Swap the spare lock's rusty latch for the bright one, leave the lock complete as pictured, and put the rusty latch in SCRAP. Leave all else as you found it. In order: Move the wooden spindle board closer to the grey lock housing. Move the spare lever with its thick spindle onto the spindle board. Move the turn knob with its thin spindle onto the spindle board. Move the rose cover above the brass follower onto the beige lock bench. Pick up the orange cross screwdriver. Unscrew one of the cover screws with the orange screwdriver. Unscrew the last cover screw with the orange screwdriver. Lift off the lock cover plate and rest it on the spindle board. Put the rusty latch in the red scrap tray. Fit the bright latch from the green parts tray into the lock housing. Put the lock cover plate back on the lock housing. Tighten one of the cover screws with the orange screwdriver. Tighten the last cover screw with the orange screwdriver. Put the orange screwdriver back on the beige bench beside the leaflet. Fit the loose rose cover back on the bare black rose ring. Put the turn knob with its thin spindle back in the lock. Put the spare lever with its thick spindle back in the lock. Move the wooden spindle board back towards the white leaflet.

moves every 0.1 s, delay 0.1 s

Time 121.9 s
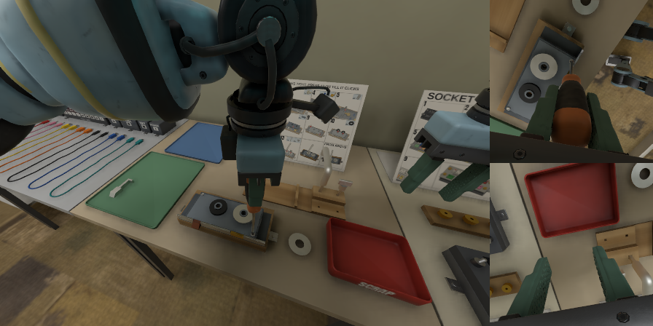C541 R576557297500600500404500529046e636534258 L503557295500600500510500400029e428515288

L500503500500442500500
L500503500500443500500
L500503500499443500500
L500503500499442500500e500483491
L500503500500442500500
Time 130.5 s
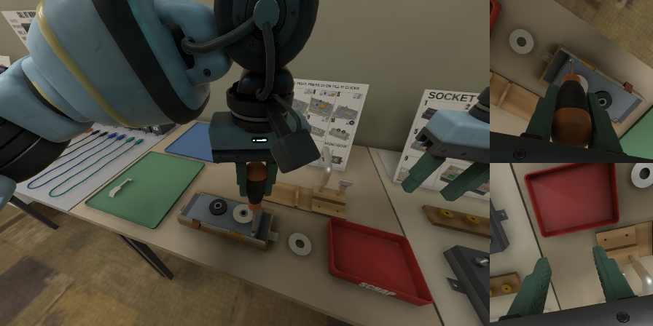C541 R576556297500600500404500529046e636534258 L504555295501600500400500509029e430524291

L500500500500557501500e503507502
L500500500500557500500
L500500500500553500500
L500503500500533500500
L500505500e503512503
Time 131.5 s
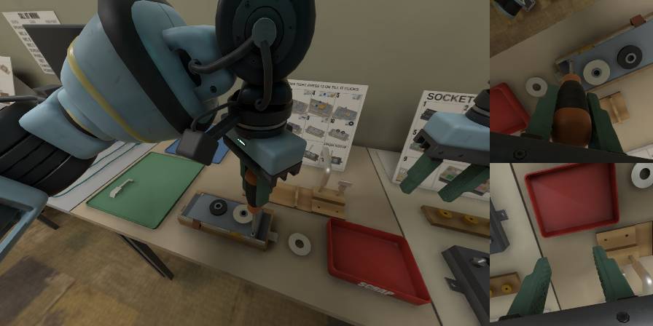C541 R576557297500600500404500529046e636534258 L504557295500600501437499578029e432532293

L500504500499443499500
L500504500499442499500e494489497
L500504500499441500500e495488497
L501504501499441500500
L500503501499443500500
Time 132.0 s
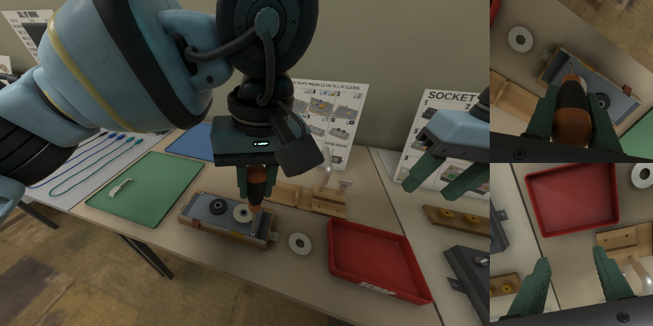C541 R576556297500600500404500529046e636534258 L504557295500600500401500483029e430526292

L500503501499442499500
L500503500500442499500
L500503500500442500500e496485495
L500503500500442500500
L500503500499442500500
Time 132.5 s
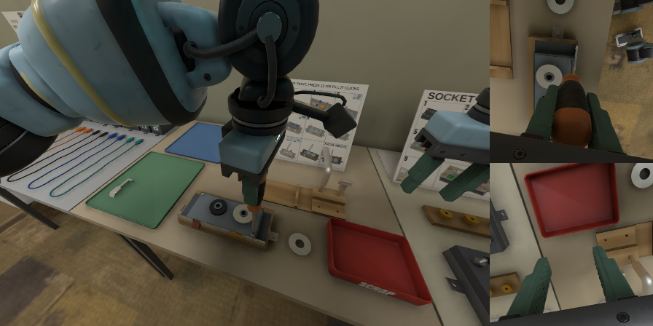C541 R576557297500600500404500529046e636534258 L504557295500600500467500405029e429520290

L499503501499442499500
L499503500500442499500
L500503500500442500500e497484493
L500503500499442500500
L500503500499442500500
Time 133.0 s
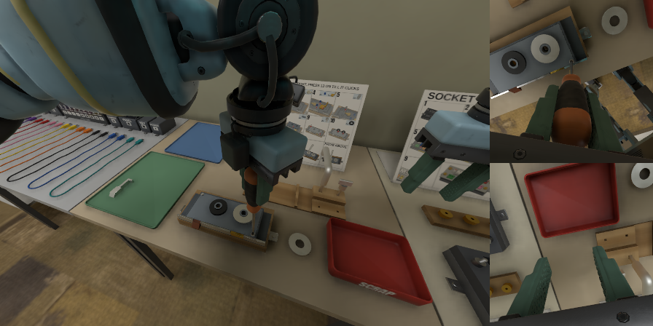C541 R576557297500600500404500529046e636534258 L503557295500600500567500426029e427513287

L500503500500442500500
L500503500500442500500
L500503500499442500500e500482490
L500503500499446500500
L500503500500465500500
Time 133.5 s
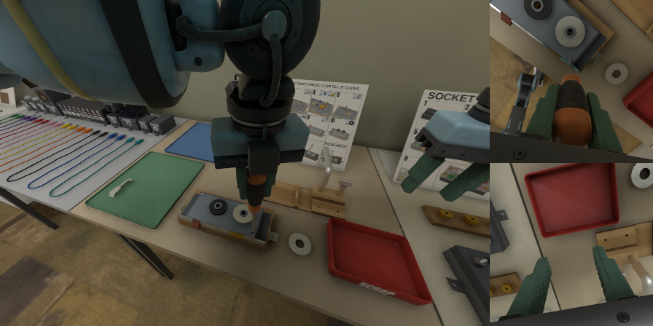C541 R576557297500600500404500529046e636534258 L503557295500600500597500523029e427504283

hold
hold
hold
L500499500500499500500
L500495500500503500500e500508505
L500494500500523500500e499517510
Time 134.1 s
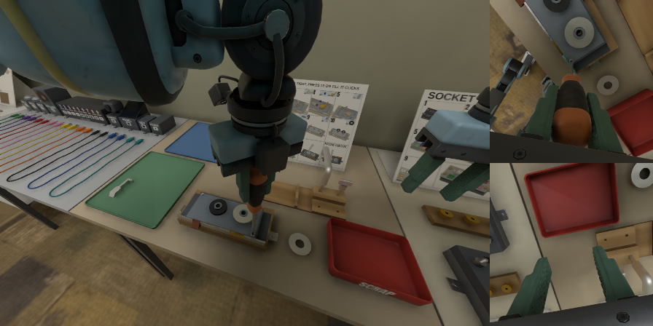C541 R576557297500600500404500529046e636534258 L503556294500600500591500542029e428501281

L500497501500544500500
L500500501500552500500
L500500500500553501500e501510505
L500500500501554501500
L500500500501556500500
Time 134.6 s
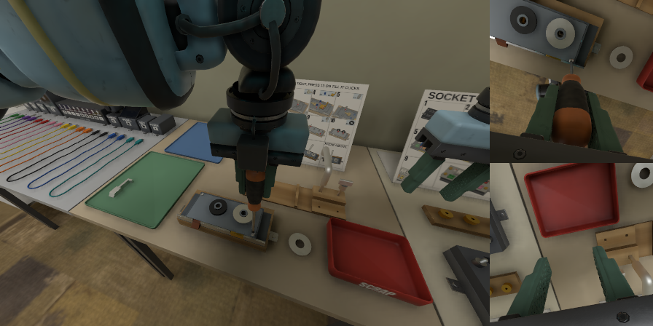C541 R576557297500600500404500529046e636534258 L503555295500600500595500470029e428509285

L500500500500557500500e501513506
L500500500500557500500
L500500500500556500500
L500501500500557500500
L500500500501557500500
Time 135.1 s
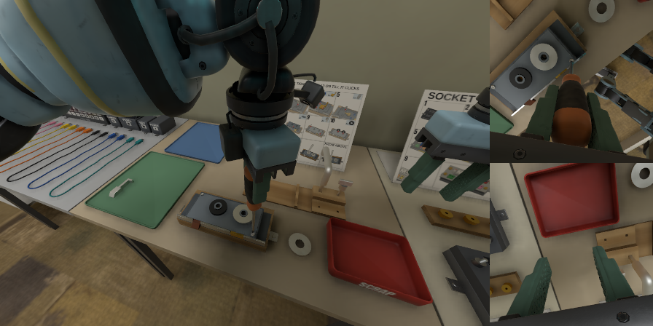C541 R576557297500600500404500529046e636534258 L503555295500600500521500402029e428517289

L500500500501557501500
L500500500501557501500
L501500500500557500500e504509503
L501500500500557500500
L500500500500556500500
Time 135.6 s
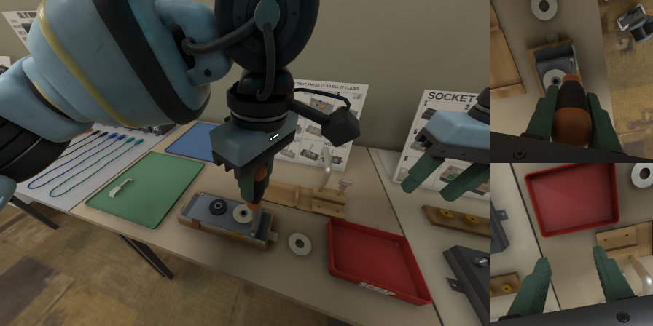C541 R576557297500600500404500529046e636534258 L504555295500600500424500435029e430524291

L500500499500557501500
L500500499501557501500
L500500500501555500500e502503501
L500500500500553500500e499495499
L500500500500554500500e497492498
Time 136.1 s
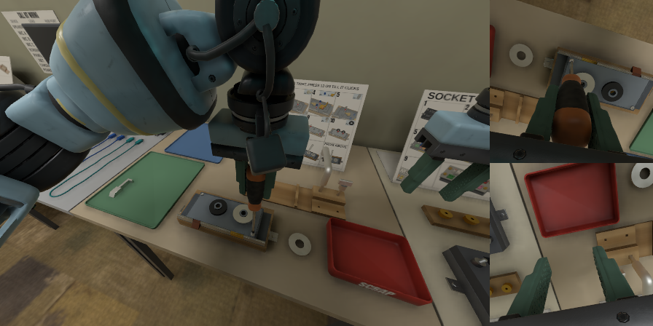C541 R576557297500600500404500529046e636534258 L504556295500600500406500534029e432529292

L500500500501555500500
L500500500501541500500
L500504500500519500500e502509502
L500505500e503509502
L500505499
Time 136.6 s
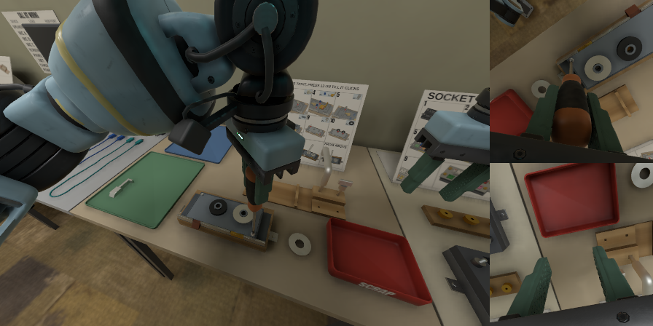C541 R576557297500600500404500529046e636534258 L504556295500600500457500590029e432530292

L500504499500485500500
L500504500499462500500
L500503501499447500500
L500503501499443500500
L500503500499442500500
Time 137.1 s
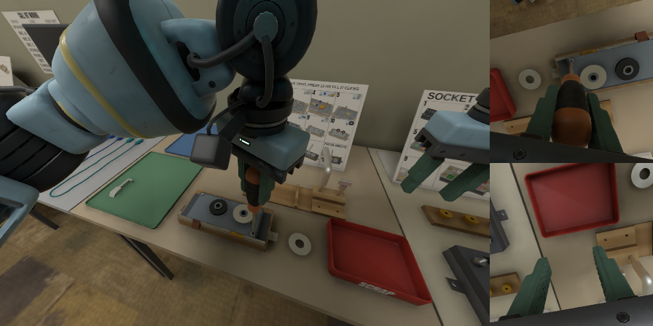C541 R576557297500600500404500529046e636534258 L504557295500600500421500562029e432529292

L500503500499442500500e495489497
L500503500499442499500
L500503500499442499500
L500503500499442500500
L500503500499442500500e496488496
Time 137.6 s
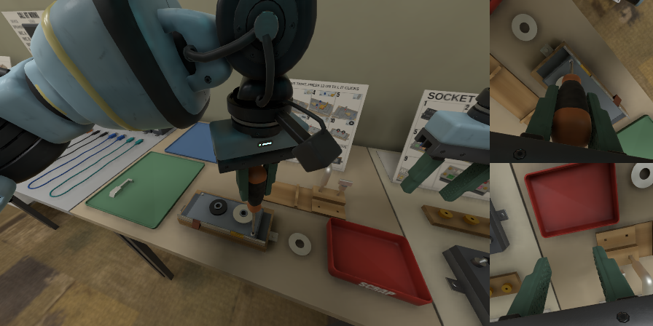C541 R576557297500600500404500529046e636534258 L504557295500600500408500461029e430523291

L500503500499442500500
L500503500500442500500
L500503500500442500500e496485494
L500503501499442499500
L500503501499442499500
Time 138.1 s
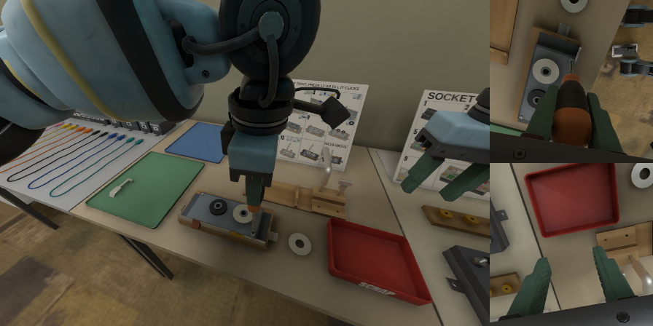C541 R576557297500600500404500529046e636534258 L504557295500600500490500401029e428516288

L500503500500441500500
L500503500500442500500
L500503500500442500500e498484492
L500503500500442499500
L500503500500442499500
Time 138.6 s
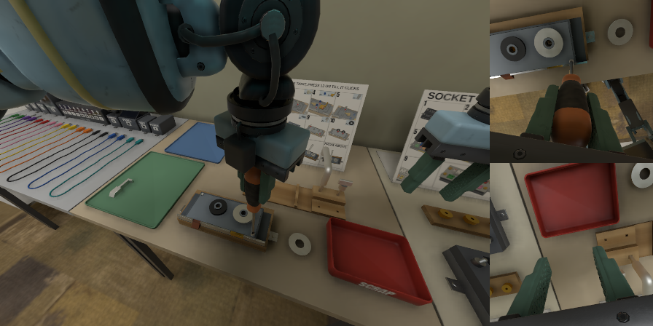C541 R576557297500600500404500529046e636534258 L503557295500600500583500444029e427508285

L500503500499442500500e501482490
L500503501499442500500
L500503500500457500500
L500503500500480500500
hold
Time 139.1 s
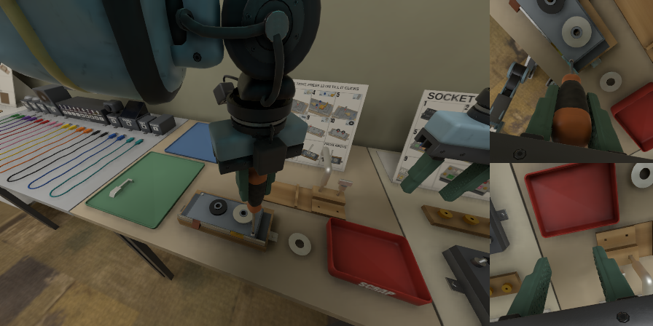C541 R576557297500600500404500529046e636534258 L503557295500600500593500538029e428500280

hold
L500499500
L500495500500503500500e499506504
L500494500500523500500e498515509
L500497500500544500500e499519511
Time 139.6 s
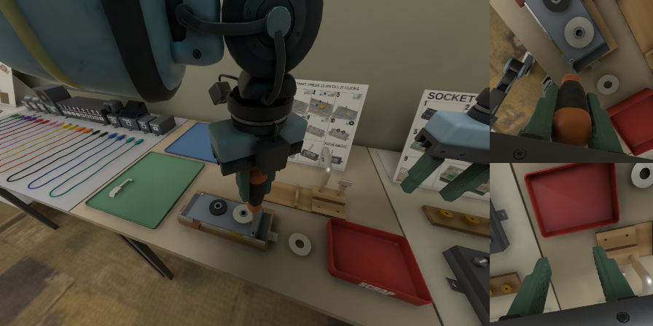C541 R576557297500600500404500529046e636534258 L503556294500600500592500540029e428500280

L500500501501554500500
L500500501501556500500
L500500500501555501500e502511506
L500500500500553501500
L500500500500554500500e501510505
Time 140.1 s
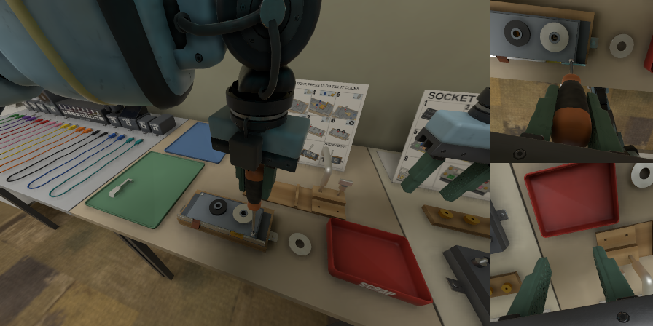C541 R576557297500600500404500529046e636534258 L503555295500600500586500449029e427509285

L500500500500555500500
L500500500501556500500
L500500500500557500500
L500500500500557501500
L500500500501557501500
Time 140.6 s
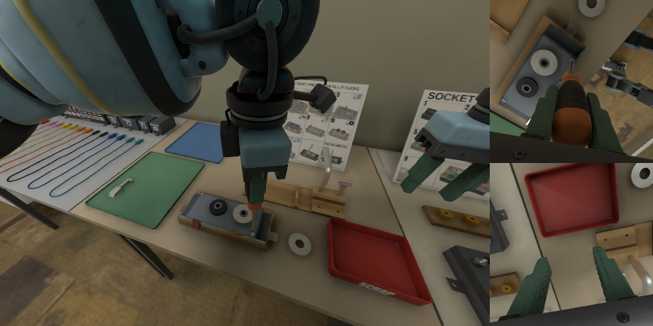C541 R576557297500600500404500529046e636534258 L503555295500600500499500400029e428516288

L500500500501557500500
L500500500500557500500e502509503
L501500500500557500500
L501500500500557501500
L500501499500557501500
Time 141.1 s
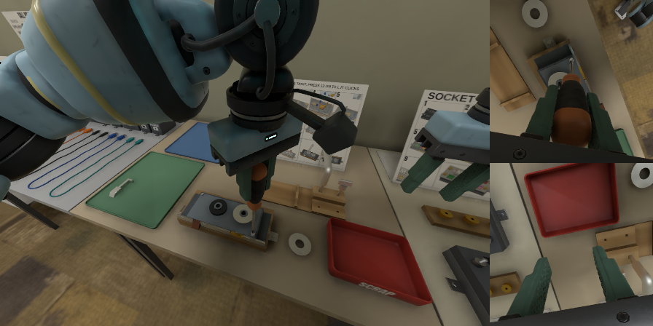C541 R576557297500600500404500529046e636534258 L504555295500600500412500453029e430523291

L500500499500557500500
L500500500501557500500
L500500500501557500500
L500500499500557500500e505514503
L500500499500555500500
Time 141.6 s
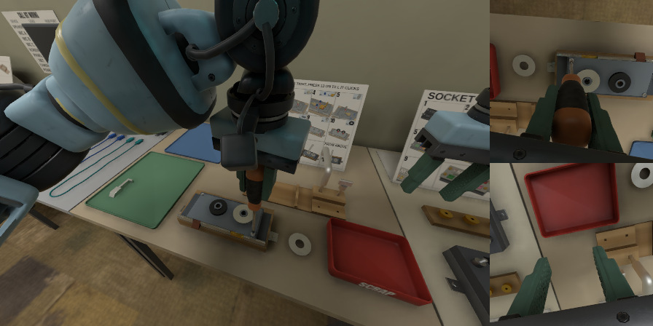C541 R576557297500600500404500529046e636534258 L504555295500600500416500555029e432530292

L500502500501538501500
L500504500
L500505500500503500500
L500505500500499500500
L500504500499481500500
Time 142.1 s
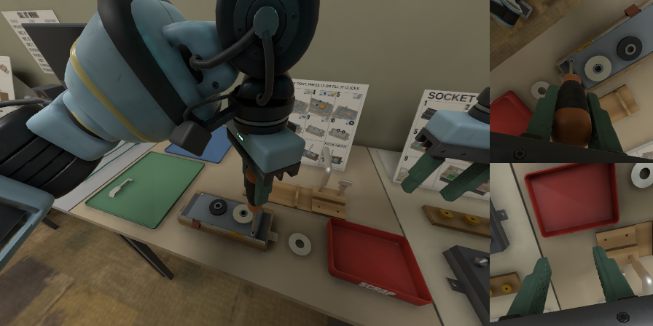C541 R576557297500600500404500529046e636534258 L504556295500600501458499591029e434533293

L500504500499459500500
L500504501499448499500
L500504500499445499500
L500504500499444500500
L500504500499444500500
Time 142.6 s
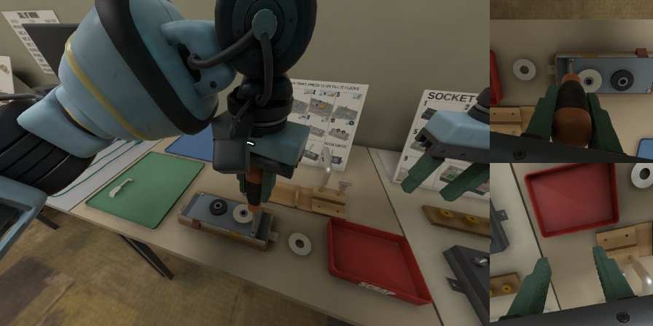C541 R576557297500600500404500529046e636534258 L504556295500600501409500543029e432531293

L500504501499444500500
L500504501499444500500
L500504500499444500500e494489497
L500504500500444500500
L500504500500444500500
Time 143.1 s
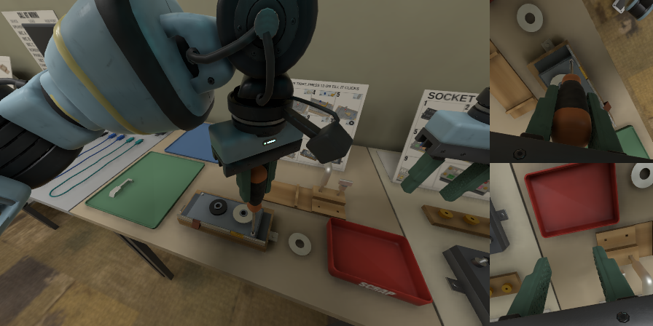C541 R576557297500600500404500529046e636534258 L504556295500600500417500444029e431526292

L500504500499444500500
L500504501499445499500
L500503500499445499500
L500503500500444500500
L500503500500444500500e497486495
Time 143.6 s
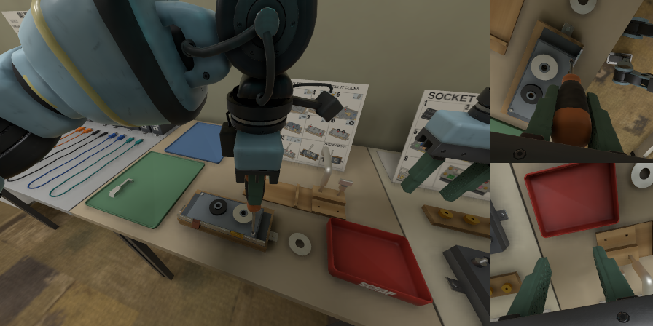C541 R576557297500600500404500529046e636534258 L503556295500600500495500400029e429521290

L500503500499444500500
L500503500499444499500
L500503500499445500500
L500503500499445500500e498484493
L500503500500444500500
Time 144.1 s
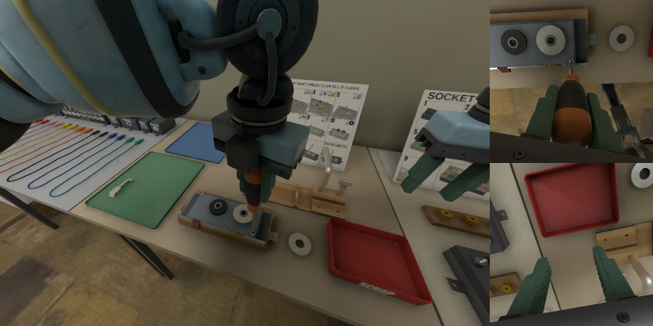C541 R576557297500600500404500529046e636534258 L503556295500600500588500453029e428514287

L500503500500444500500
L500503500499444500500
L500503500499444499500
L500503500500444499500
L501503500500446500500e502483490
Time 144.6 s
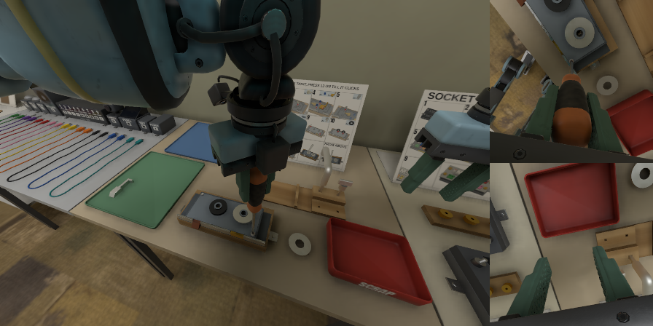C541 R576557297500600500404500529046e636534258 L503557295500600500586500552029e427505283

L501503500499463500500
L500503500500485500500
L500503500500496500500
hold
hold
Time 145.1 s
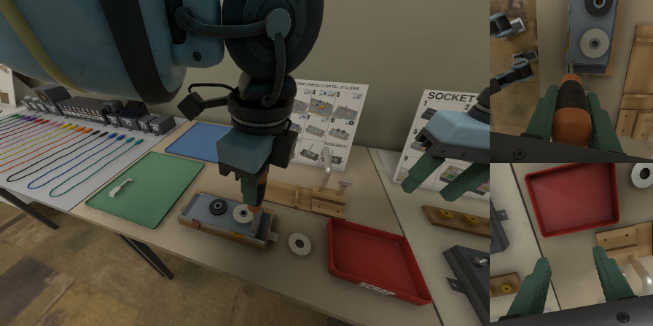C541 R576557297500600500404500529046e636534258 L503556294500600500547500588029e428500280

L500501500500502500500
L500499500500504500500
L500495500
L500490500
L500490500
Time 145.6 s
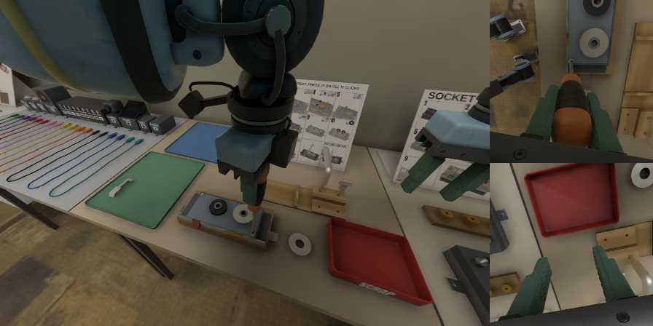C541 R576557297500600500404500529046e636534258 L503556294500600500550500587029e428500280

L500492500
L500494500
L500494500500502500500
L498496502500510500500
L496498504500521500500
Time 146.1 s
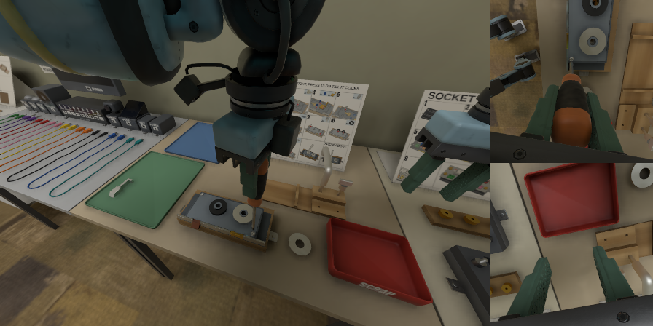C541 R576557297500600500404500529046e636534258 L503551294500600500551500586029e428499279

L494499505500534500500
L494499504500544500500
L494499504500548500500
L492499505501549501500
L489498508501550501500
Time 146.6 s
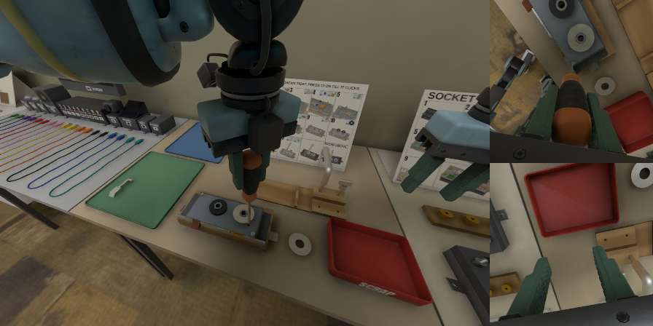C541 R576557297500600500404500529046e636534258 L501551297500600500593500537029e425505283

L487498510500550500500e491513505
L486498511500549500500
L485498511501550500500
L485499511501550500500
L485499511500549501500
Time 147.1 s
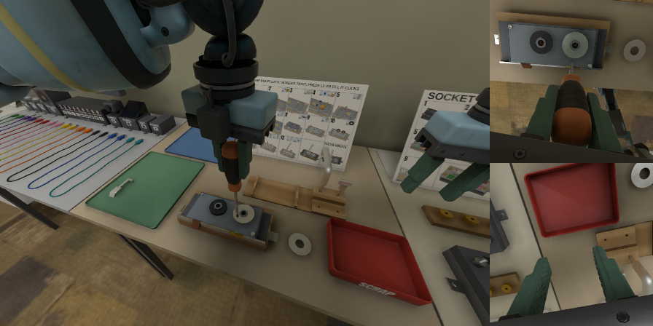C541 R576557297500600500404500529046e636534258 L494550302500600500585500447029e420513286

L485499511500549501500
L485500511501550500500
L485501511500550500500
L485501511500550501500e493506500
L485501511501548501500e490497496
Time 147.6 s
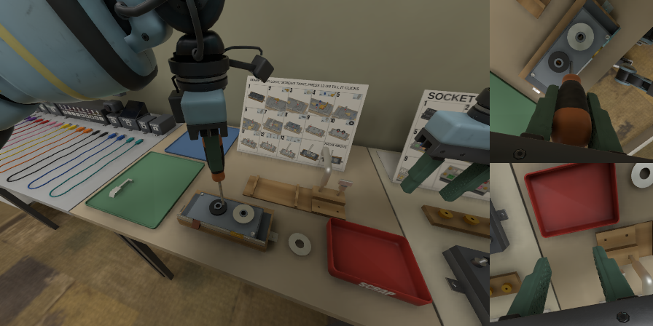C541 R576557297500600500404500529046e636534258 L486550308500600500508500400029e416521288

L486501510501548500500e489498496
L486502510500547500500e489496495
L486503511500547500500e491500497
L487503510501547500500e492503498
L487503510501547501500e491499496
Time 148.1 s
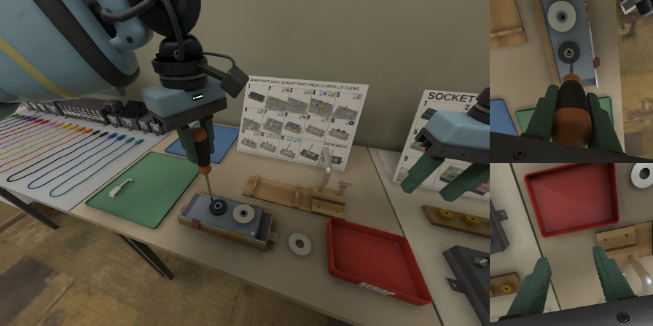C541 R576557297500600500404500529046e636534258 L478551314500600500427500432029e410521286

L488503508500548501500e492489493
L491502506500549501500e493486492
L493501505501550500500e494491494
L494501505500550500500e496494496
L494501505500542500500e497498498
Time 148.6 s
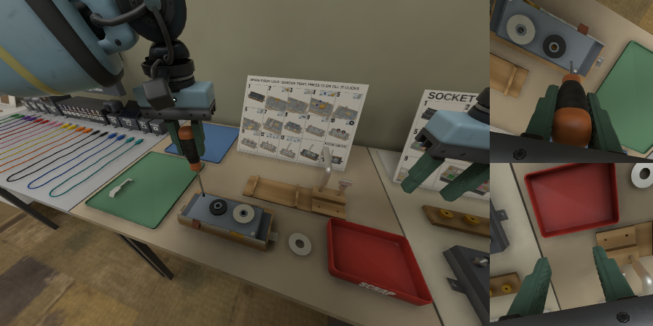C541 R576557297500600500404500529046e636534258 L472552318500600500401500516029e406517283

L495502504500532500500
L496501502500519500500
hold
L500500500500501501500
hold
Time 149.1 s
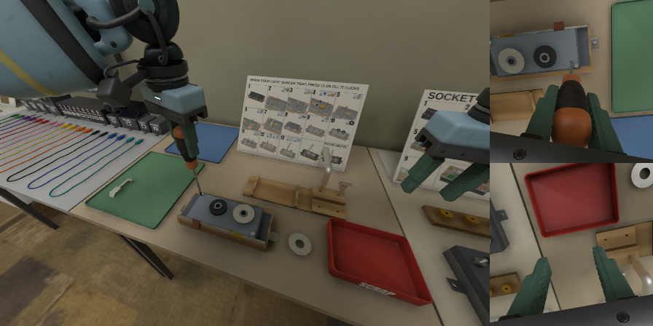C541 R576557297500600500404500529046e636534258 L470553319501600500421501561029e405518282

hold
L499501503
L498503507
L498505510
L499505510
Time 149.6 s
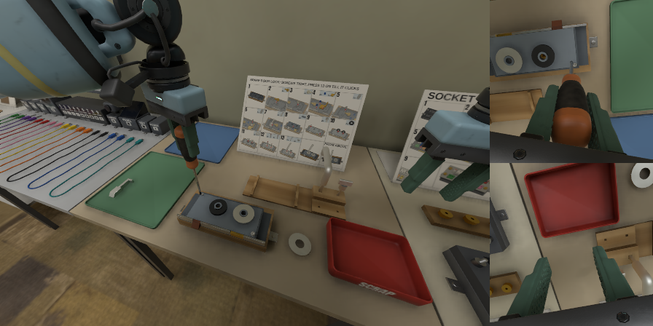C541 R576557297500600500404500529046e636534258 L469553321500600500421500561029e406518283

L499505507501500500500
L499504503
L500504500
L500504500
L500505500
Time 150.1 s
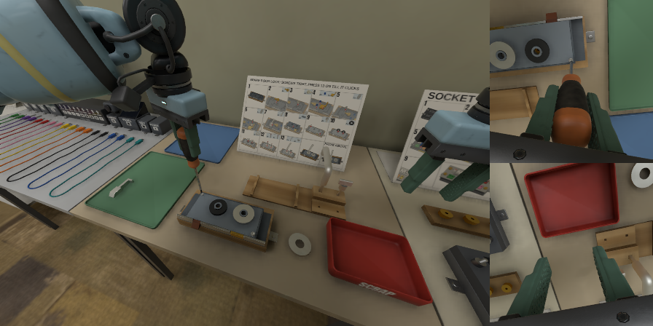C541 R576557297500600500404500529046e636534258 L469556324500600500421500561029e406520283

L500505500
L500504501500484500500
L500504501500462500500e499496498
L500504501500449500500e499493497
L499503501500445500500e499491496
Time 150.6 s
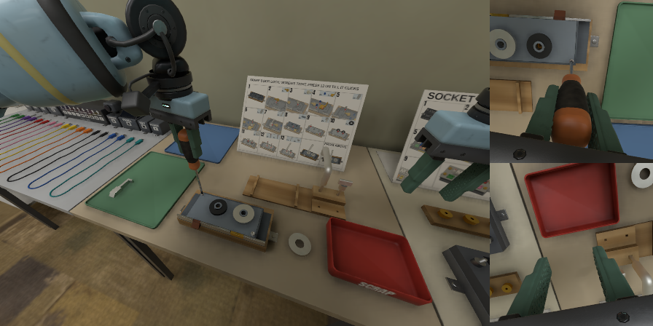C541 R576557297500600500404500529046e636534258 L469557324500600500408500538029e406519283

L499503501500445500500
L499503501500445500500
L499503500500445500500
L499503500500445500500e499490495
L500503500500445500500
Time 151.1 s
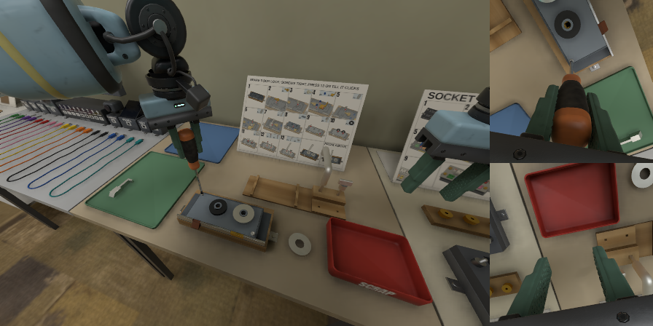C541 R576557297500600500404500529046e636534258 L469557324500600500419500441029e406515282

L500503500500444500500
L500503501500444500500e501489495
L500503501500445500500
L500503500500445500500
L500503500500445500500
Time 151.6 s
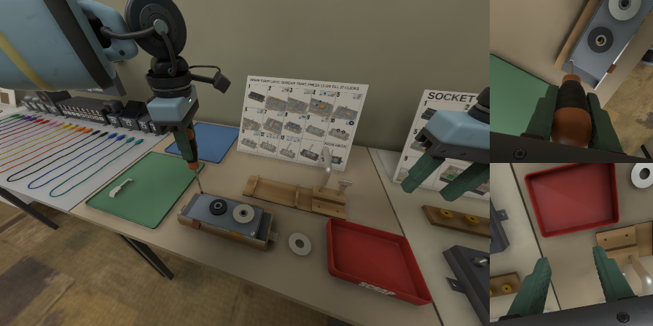C541 R576557297500600500404500529046e636534258 L469557324500600500509500400029e406509279

L500503501500445500500e502490495
L500503501500445500500
L500503500501445500500e504487494
L500503500501444500500
L500503501500444500500
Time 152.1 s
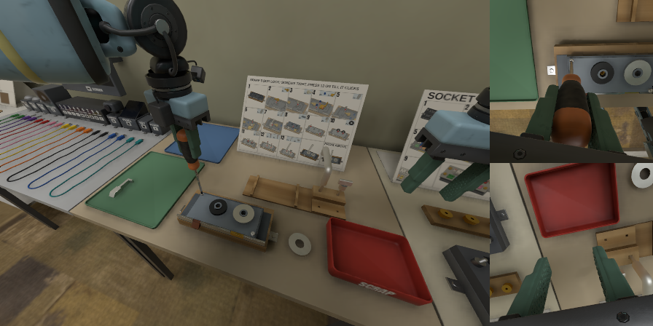C541 R576557297500600500404500529046e636534258 L469557323500600500590500456029e408504277

L500503501500445500500e507486494
L500503501500445500500
L501503501501446500500
L501503501501461500500
L500503501501483500500
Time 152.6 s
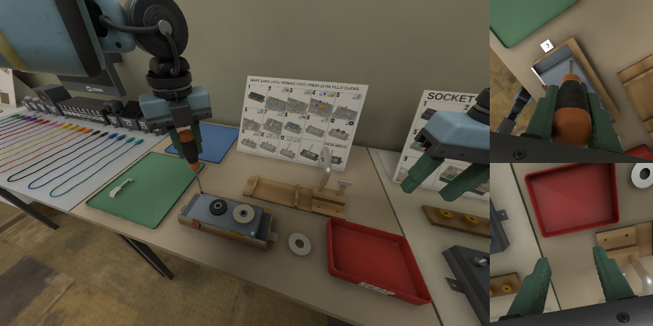C541 R576557297500600500404500529046e636534258 L469557324500600500584500554029e411497274

hold
hold
L500499501
L500495500500504500500e498504502
L500494500500524500500e489523512
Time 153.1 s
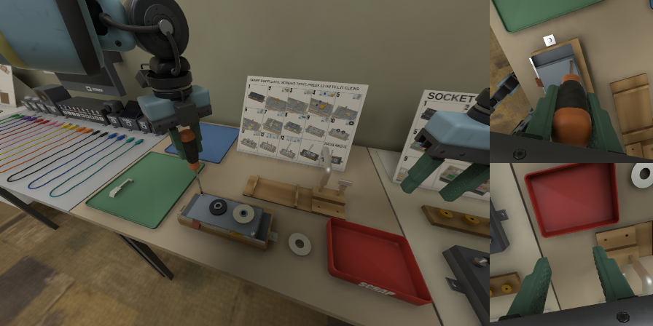C541 R576557297500600500404500529046e636534258 L469557323500600500576500565029e411496273

L499498500500545501500e486534517
L499500501501554500500
L500500501500556500500
L501499500500557501500
L500500500500556501500
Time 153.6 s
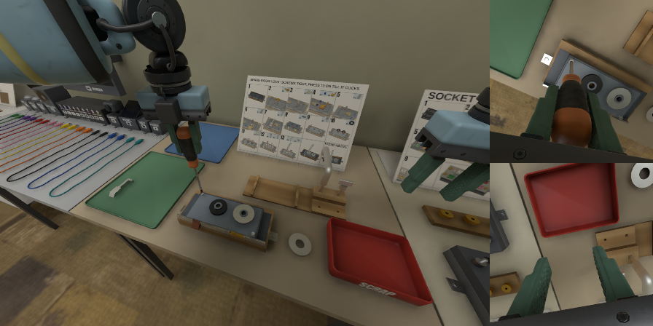C541 R576557297500600500404500529046e636534258 L469556324500600500599500484029e407508278

L500500500500554500500e498508503
L500501500500553500500
L500500500500554500500e499503501
L500500500500555501500
L500499500501556500500
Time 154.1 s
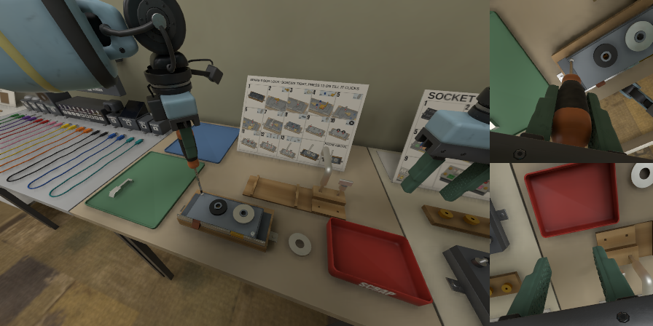C541 R576557297500600500404500529046e636534258 L469556324500600500537500407029e406512280

L500500500500557500500
L500500500500557501500e500508503
L501500500500557501500
L501500500500557501500
L500500500500557500500
